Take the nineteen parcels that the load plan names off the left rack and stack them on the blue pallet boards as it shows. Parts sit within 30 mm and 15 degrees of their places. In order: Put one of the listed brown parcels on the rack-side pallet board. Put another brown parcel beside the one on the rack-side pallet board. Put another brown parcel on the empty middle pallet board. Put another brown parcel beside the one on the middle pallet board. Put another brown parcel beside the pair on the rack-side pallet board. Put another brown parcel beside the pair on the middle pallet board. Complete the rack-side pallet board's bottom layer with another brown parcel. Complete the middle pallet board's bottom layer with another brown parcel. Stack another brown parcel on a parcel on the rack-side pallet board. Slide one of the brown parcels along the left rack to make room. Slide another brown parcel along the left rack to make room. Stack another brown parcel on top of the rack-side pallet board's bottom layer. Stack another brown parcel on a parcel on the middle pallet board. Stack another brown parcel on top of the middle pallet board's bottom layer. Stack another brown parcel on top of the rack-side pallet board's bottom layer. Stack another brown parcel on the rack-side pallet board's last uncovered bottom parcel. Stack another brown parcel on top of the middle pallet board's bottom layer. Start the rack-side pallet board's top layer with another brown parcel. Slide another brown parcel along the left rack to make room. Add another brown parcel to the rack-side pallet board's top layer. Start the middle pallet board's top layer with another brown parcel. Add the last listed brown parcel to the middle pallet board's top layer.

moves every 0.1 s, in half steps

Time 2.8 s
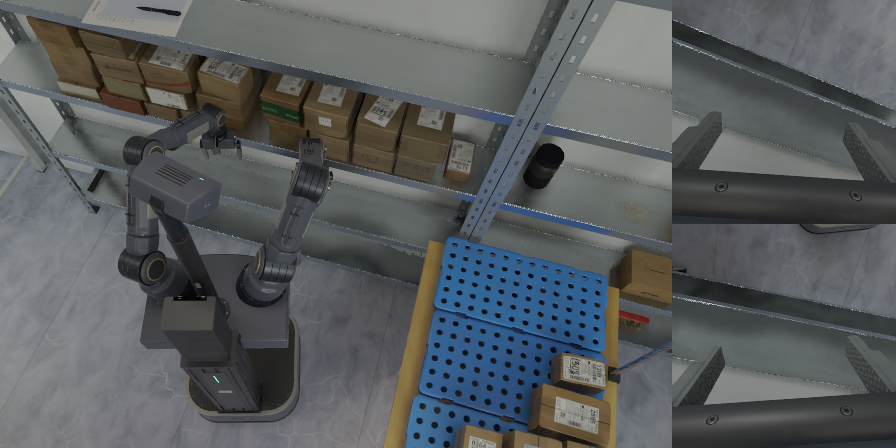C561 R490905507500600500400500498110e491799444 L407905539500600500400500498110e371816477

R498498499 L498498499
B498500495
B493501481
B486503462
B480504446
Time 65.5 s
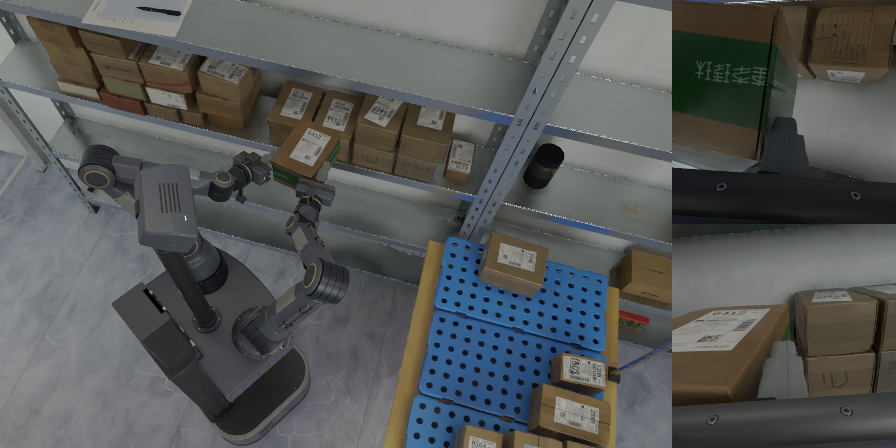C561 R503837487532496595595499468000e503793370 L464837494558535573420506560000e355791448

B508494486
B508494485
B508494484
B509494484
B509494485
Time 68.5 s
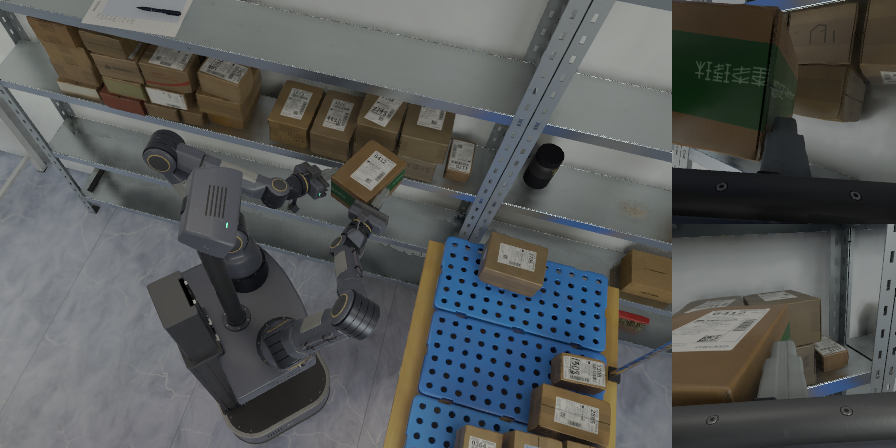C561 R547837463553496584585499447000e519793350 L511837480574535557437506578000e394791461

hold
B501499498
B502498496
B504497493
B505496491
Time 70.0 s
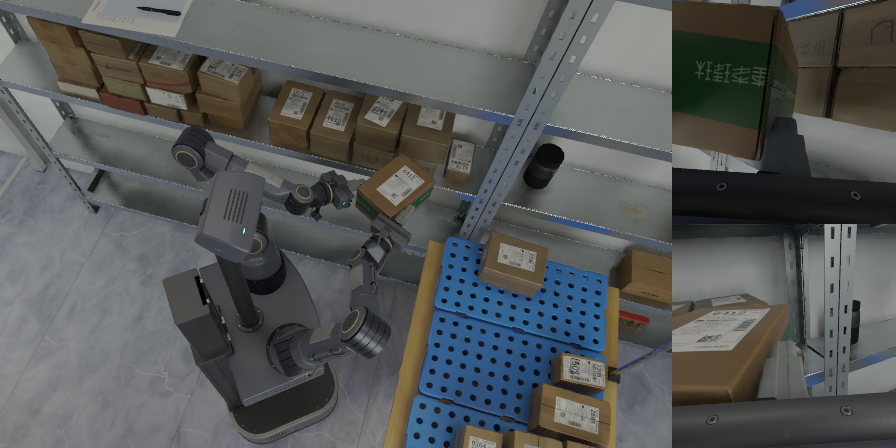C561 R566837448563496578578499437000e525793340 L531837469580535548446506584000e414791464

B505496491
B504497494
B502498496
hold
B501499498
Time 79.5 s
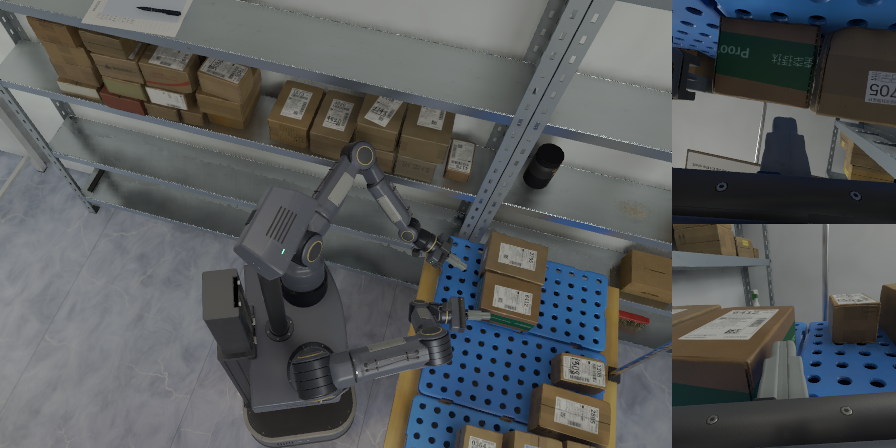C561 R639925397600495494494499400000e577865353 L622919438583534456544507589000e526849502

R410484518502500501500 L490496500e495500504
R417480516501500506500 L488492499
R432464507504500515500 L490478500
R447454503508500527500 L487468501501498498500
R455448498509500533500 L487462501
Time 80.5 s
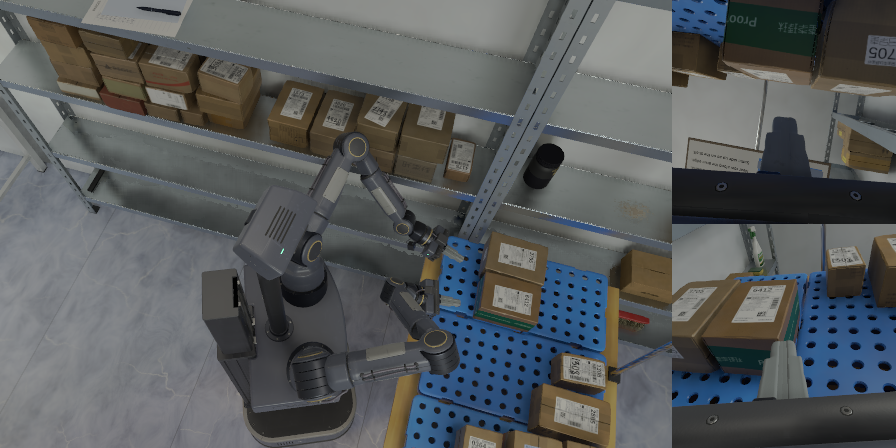C561 R610907401594533497495507400000e576841343 L616906439585533458542506590000e520837501

hold
hold
hold
L498496499
L501492496503498499500
L501486491506498499500
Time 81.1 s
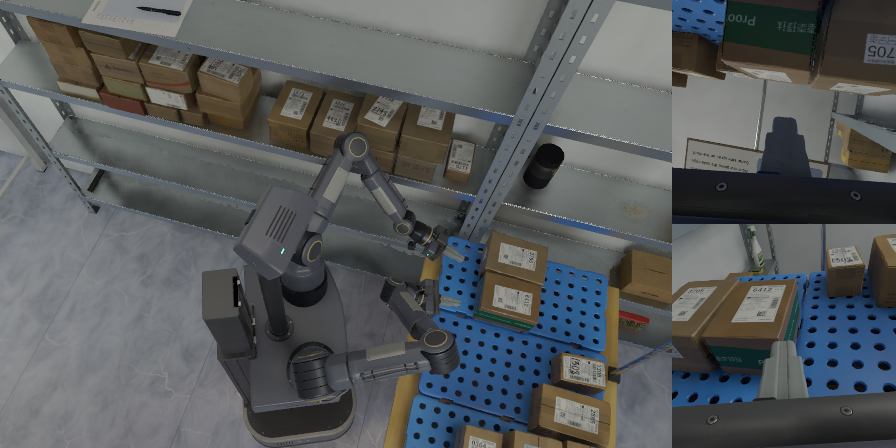C561 R610907401594533497495507400000e575841343 L617906439585533459542505591000e521836501

L503478485506498499500
L505472486508498498500
L509462484511496498500
L510454482512494496500e511444456
L510444482513492495500e504438452
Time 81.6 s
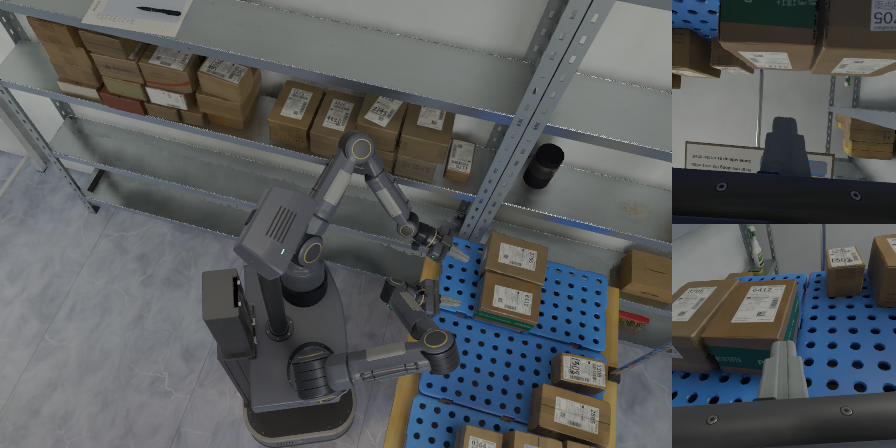C561 R610907401594533497495507400000e575841343 L619897435587535465538497592000e523824492

L507436486516490494500e498432443
L505424486517486492500e491424436
L502412489517484490500e481422432
L496404495515480489500e468422430
L490394500515478486500
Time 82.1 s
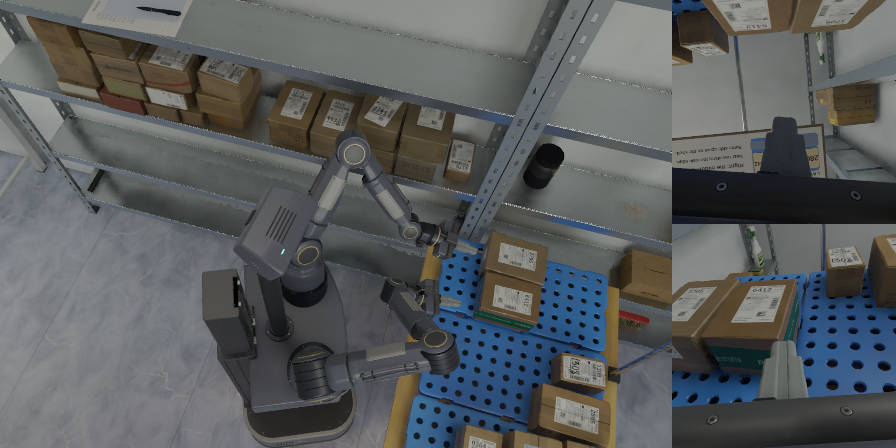C561 R610907401594533497495507400000e575841343 L620876433593531482524481595000e519805476

L482386505513474485500
L473384511510472485500
L461382514507470486500
L450388519502470487500e413454457
L438394523497470486500e407464466
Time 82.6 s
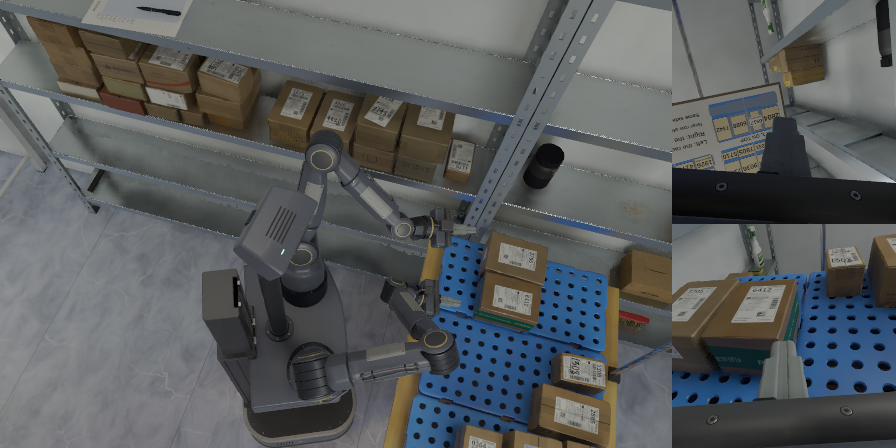C561 R610907401594533497495507400000e575841343 L611847437598519508498473596000e500790462

L431410526492470490500e407478480
L424422530488470492500e404490495
L424440530485474497500
L423458527481478499500
L426476522479482503500e426514522
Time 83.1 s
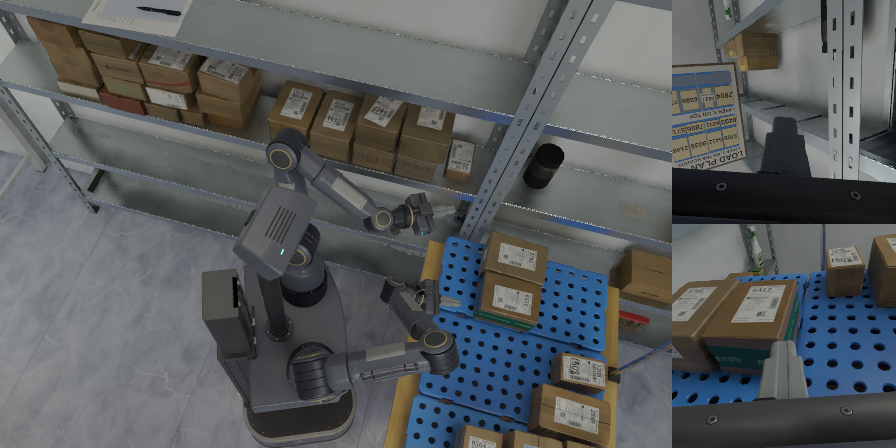C561 R610907401594533497495507400000e575841343 L594831444595517526476484596000e475787461

L429488519477484506500e435520531
L435500514477488509500e445526535
L443508509479492510500e453526533
L451514505480494508500e461526532
L458514501482498509500e471522528
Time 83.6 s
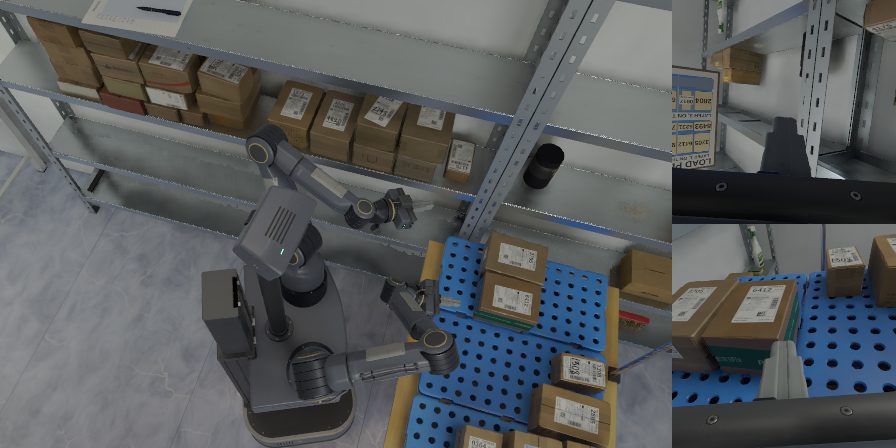C561 R610907401594533497495507400000e575841343 L577832448590530531467502594000e461794470

L467516499484498509500e479520524
L473512496490500508500e486514520
L482510495494500505500e491510513
L491504496496500502500
hold
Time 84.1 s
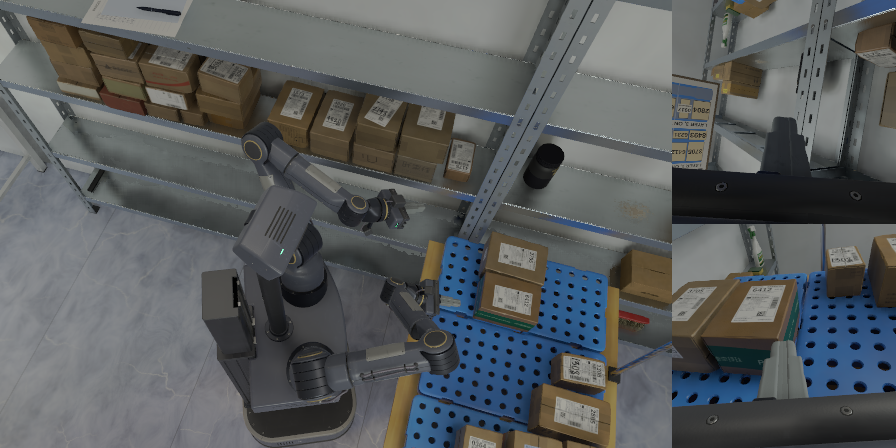C561 R610907401594533497495507400000e575841343 L572835447589537528467508594000e457797474

L498498499
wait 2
R499474502501494498500
R497444508501484496500
R495408511501474491500
R493388514502468489500
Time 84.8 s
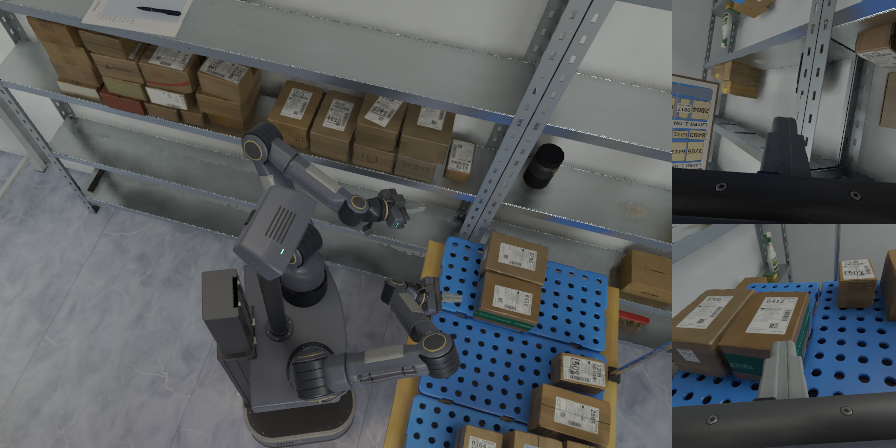C561 R610897403595530507505507400000e573834338 L573835448589537528467508594000e457797474

R491374516502466489500
R490372518501464488500
R489370519502462487500
R488374518502464487500
R489374516503464488500
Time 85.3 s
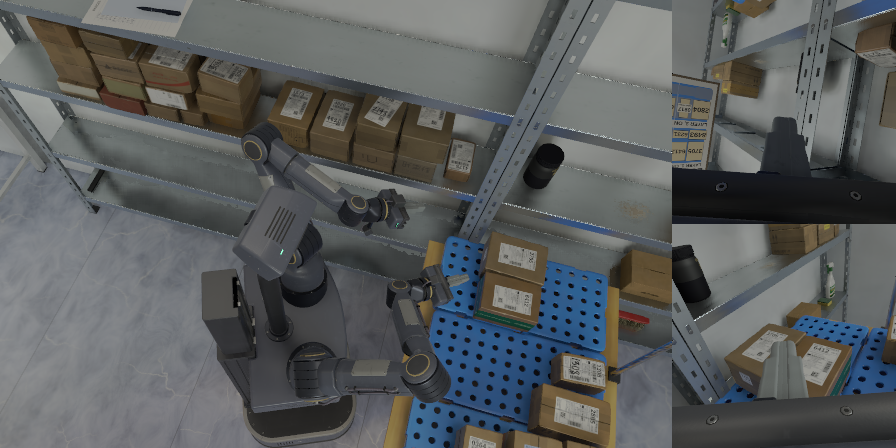C561 R607865407591520537536507407000e559813319 L572835447589537528467508594000e457797474

R488370518503462488500
R489372516501464488500
R486378517501466488500
R488398514501470491500
R489428509502478494500
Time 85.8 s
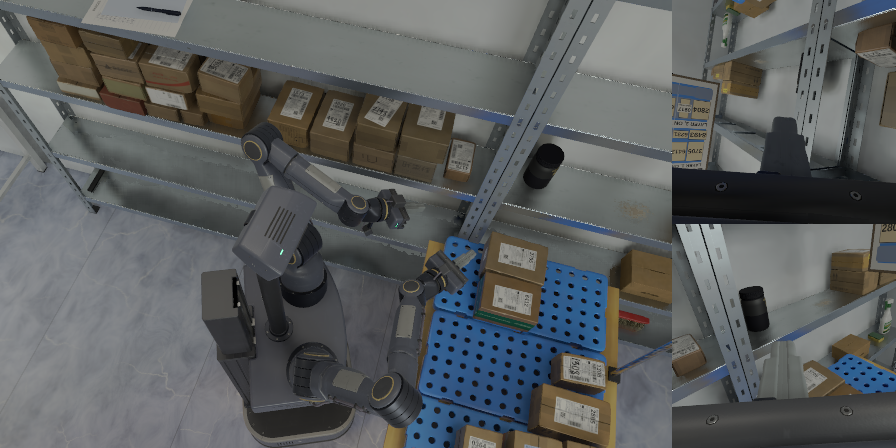C561 R605834412577512563563503422000e539800304 L572835447589537528467508594000e457797474

R494460505502488497500
hold
hold
hold
R497498498
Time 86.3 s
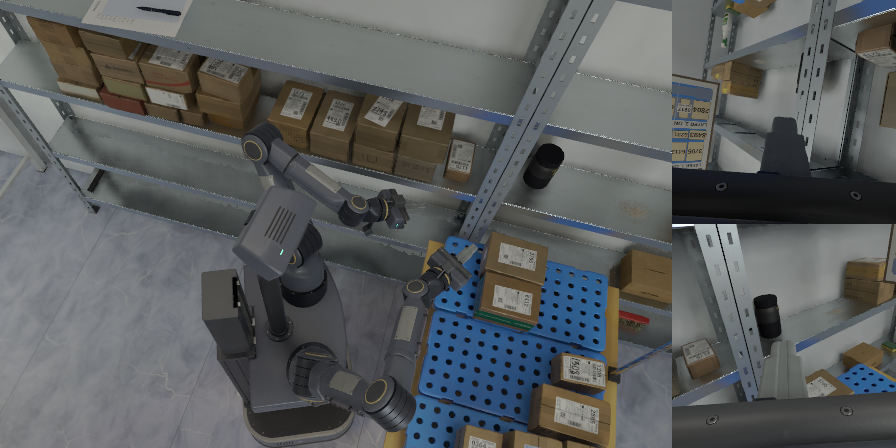C561 R604829413574510567567502426000e537799303 L573835447589537528467508594000e457797474

hold
B500500503
B500500514
B500500529
B499499544
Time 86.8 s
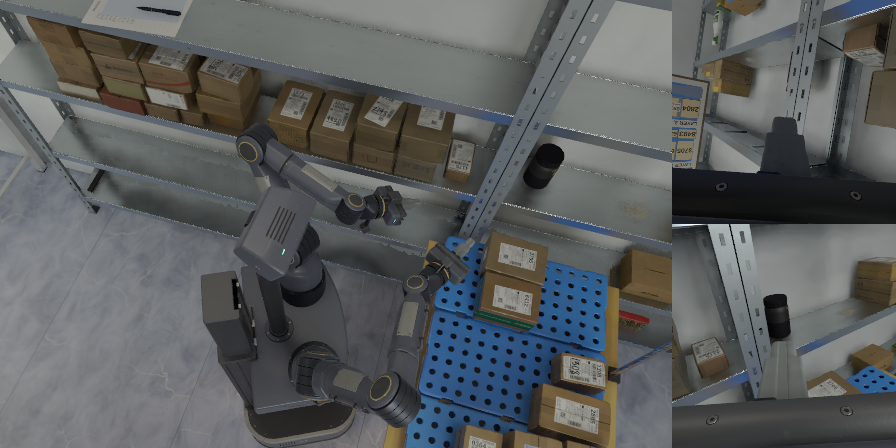C561 R602829419570510571571502429000e540799305 L569835453587537533462508592000e454797473

B499499557
B499499567
B499499573
B499499576
B499499577
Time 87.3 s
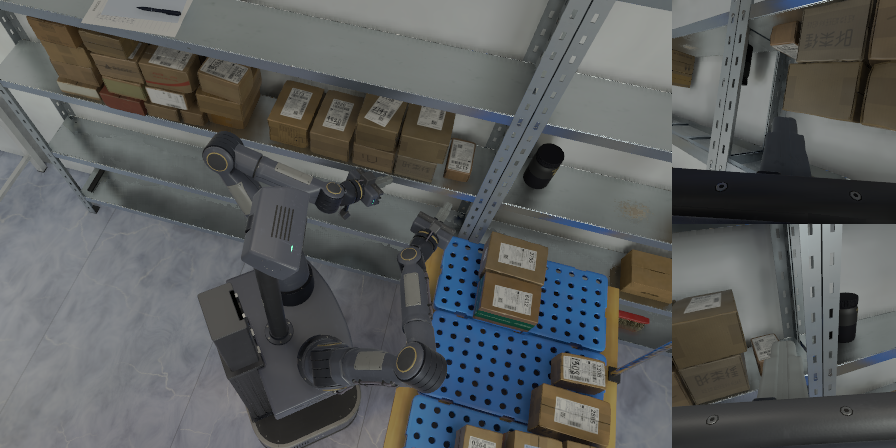C561 R588829449550510586586502449000e555799322 L547835473576537554440508580000e432797465

B499499571
B499499564
B499500554
B499500542
B500500527
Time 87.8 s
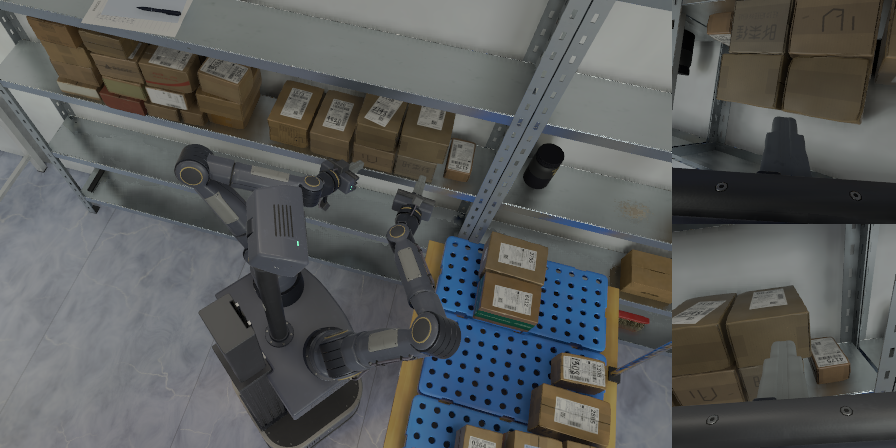C561 R572829470533510594594502467000e565799340 L527835486564537567426508567000e414797454

hold
hold
hold
hold
R499498497 L501498498499498497540
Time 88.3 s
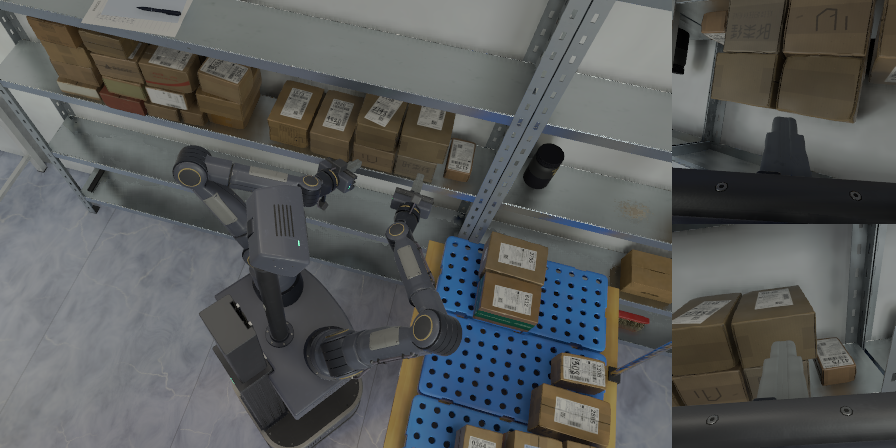C561 R571829471532510594595502468000e566799342 L527835486564537568425508566000e413797453

R508498496 L512494503495494489540
R520498492500498500500 L528490509490486479540
R535498488500496500500 L548486516483478464540
R546500486500494500500 L563482521480470452540
R550500483500494500500 L570480526478468446540
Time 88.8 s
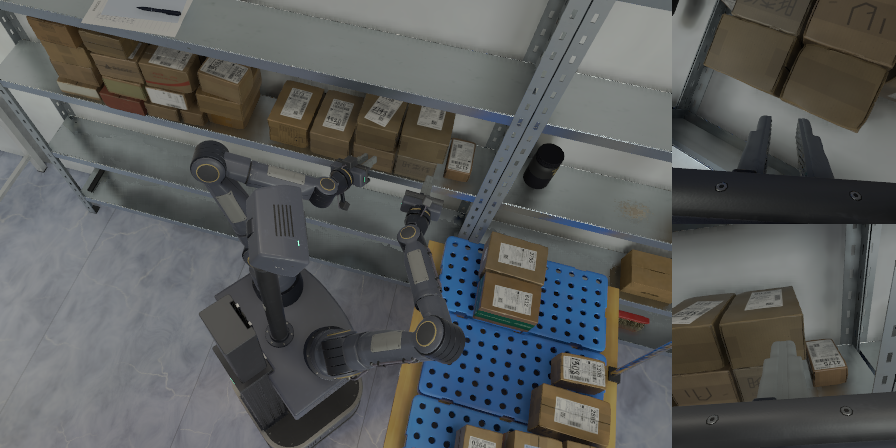C561 R579829469529510595596502471000e568801338 L538832490560528575421537549029e426791452

R552498485500494500500 L570480526477466445540
R547498484500494500500 L566480524477468445534
R547498484501494498500 L566480524475466444500
R549498485501494498500 L566480524475466444500
R551498486500494500500 L565482525477466445500
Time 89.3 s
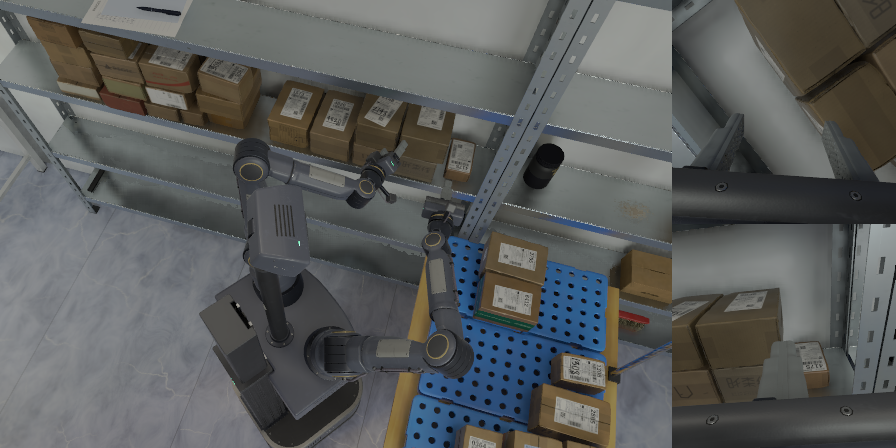C561 R592829465524510597597502476000e573807332 L556827497547520586440578515070e454785450

R549498485500494500500 L565482525477468445500
R546498486500494500500 L565482525477468445500
R546498486500494500500 L563484524477468445500
R546496486501494498500 L564486527477468448500
R540500488501494498500 L557488541482474456500
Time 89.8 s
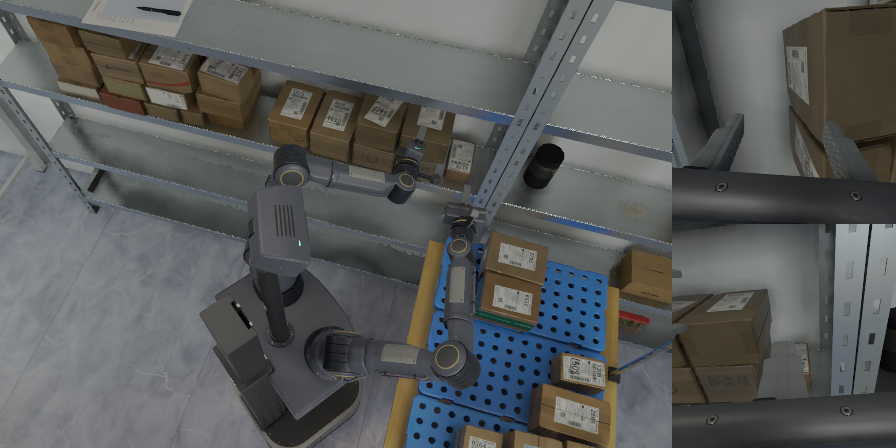C561 R605828461519510598598502481000e579814328 L573824504530520593482597484070e479788448

R527498492 L547490559487482469500
L536494585492490483500
R500498500 L529498602
L525500612
R497498501 L526500615
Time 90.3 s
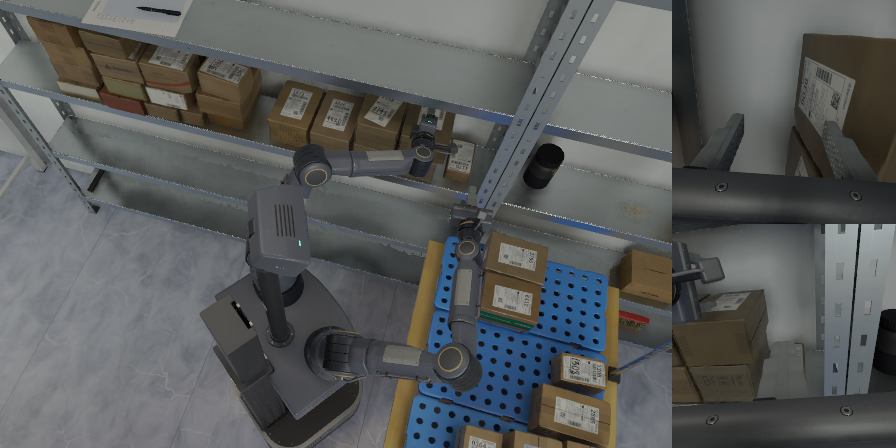C561 R608829461518510598598502482000e580817327 L583823528525522594495597478070e492795454

L526500610
R496498499 L525500609
L524500606
L524500596
L516500572
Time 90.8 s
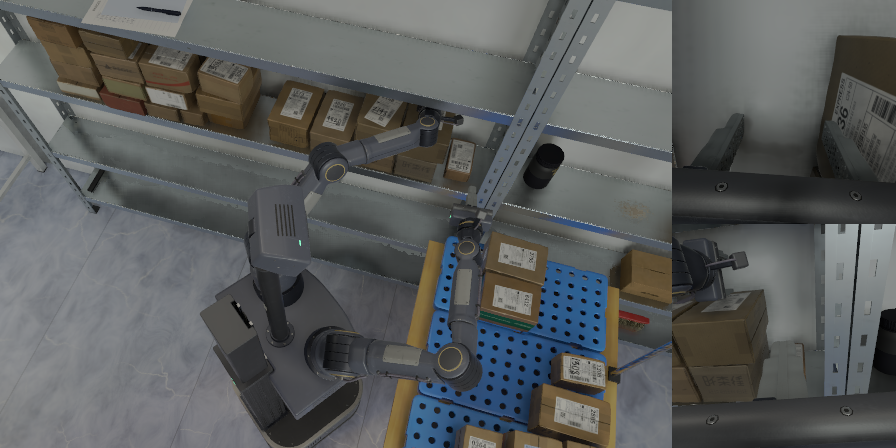C561 R608829461518510598598502482000e580816327 L590824555525522594495597478070e503807465

L510502546
L502500518
L499498504
hold
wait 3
R496498502 L496498499
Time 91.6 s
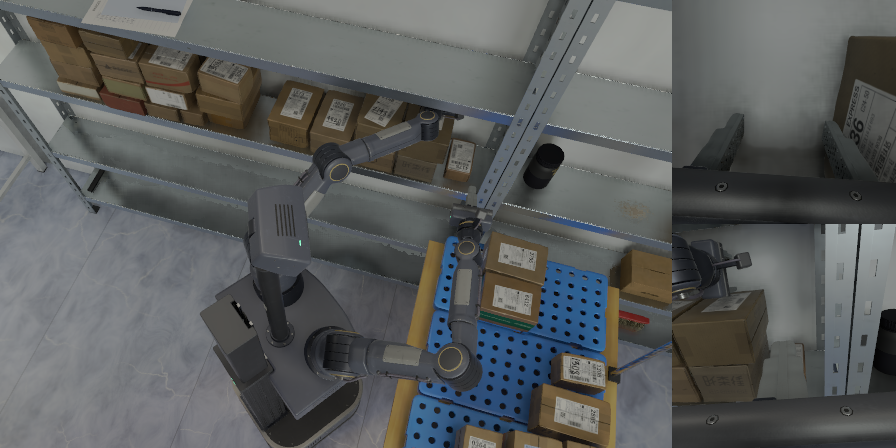C561 R608829461518510598598502482000e580816327 L591824559526522594494598479070e505812469

L493500500
R494498501
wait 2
L498498499
L498500499
L497506501
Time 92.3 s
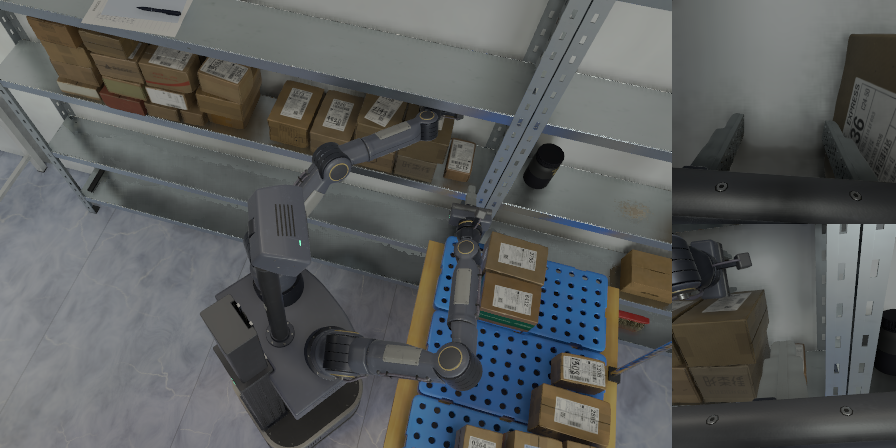C561 R608829461518510598598502482000e580816327 L591824559526522594494598479070e505811469

L496510499
L496512499
L497510498
L498512499
L497498501
